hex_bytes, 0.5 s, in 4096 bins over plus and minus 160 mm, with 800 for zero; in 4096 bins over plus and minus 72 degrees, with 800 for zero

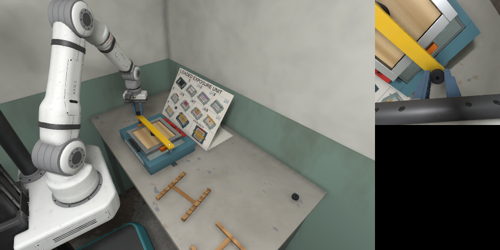R -265 613 907, 0 100 0, -100 0 3, 23. Base. Camera 735, -1 61 79, 100 1 0

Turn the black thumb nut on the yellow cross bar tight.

8037F5802801801E63FED800800800
